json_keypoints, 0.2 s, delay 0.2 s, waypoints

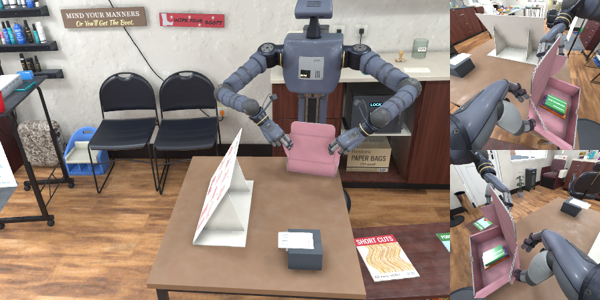R 557 -60 953, -40 39 -83, 78 62 -9, 47, tips 15 16 125, 24 77 125, 6 78 126, -9 40 66, -21 39 60. L 571 160 954, -45 -33 -83, -69 72 9, 46, tips 15 -17 124, 24 -77 126, 6 -78 125, -10 -40 66, -21 -39 59. Base. Camera 2126 163 1828, -83 -27 -49, -27 96 -6
{"right": {"points": [605.4, -106.9, 1052.9, 531.4, -80.8, 956.2, 583.5, -39.5, 950.4], "thumb": [14.6, 15.8, 124.6], "index": [23.6, 77.3, 125.2], "middle": [6.5, 77.8, 125.8], "ring": [-9.5, 39.5, 65.7], "little": [-21.4, 38.9, 59.7]}, "left": {"points": [625.4, 199.8, 1053.0, 548.6, 183.3, 956.6, 593.9, 136.2, 950.8], "thumb": [14.8, -16.6, 124.5], "index": [23.6, -76.7, 125.7], "middle": [6.3, -77.6, 125.2], "ring": [-9.5, -40.1, 65.7], "little": [-21.2, -38.9, 59.2]}, "base": [0.0, 0.0, 0.000]}

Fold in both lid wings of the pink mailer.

{"right": {"points": [588.9, -108.1, 1049.2, 519.0, -63.6, 956.3, 577.9, -33.6, 950.1], "thumb": [14.6, 15.9, 124.6], "index": [23.7, 77.5, 125.2], "middle": [6.4, 77.8, 125.9], "ring": [-9.5, 39.6, 65.7], "little": [-21.2, 39.6, 59.4]}, "left": {"points": [612.2, 202.4, 1049.8, 536.1, 168.4, 957.4, 589.0, 130.1, 951.2], "thumb": [14.8, -16.7, 124.5], "index": [23.6, -76.9, 125.7], "middle": [6.2, -77.7, 125.2], "ring": [-9.6, -40.2, 65.4], "little": [-20.8, -39.0, 59.0]}}
